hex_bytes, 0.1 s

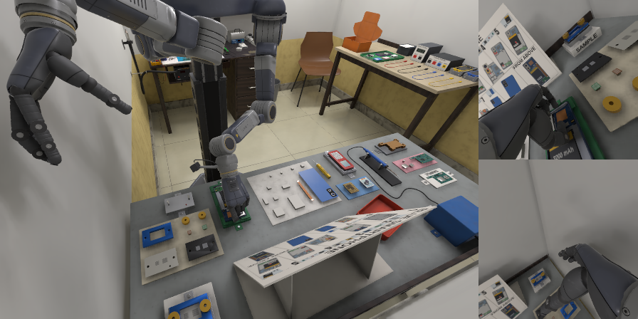R -217 183 261, 54 82 -21, -55 15 -82, 96, tips 15 -12 123, 21 106 124, 4 106 125, -13 107 122, -28 104 102. L -19 634 411, 4 99 -10, -33 11 94, 17, tips 18 -24 107, 18 -68 108, 6 -44 65, -10 -42 58, -22 -41 53. Base. Camera 654, 0 68 73, 100 -1 0

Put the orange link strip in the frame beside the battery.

8008008008008008000008008008008008008008008008008008008008008008008007FD7E0800800800D6D80080080080080080080080D83380081A81A80080D826800800800
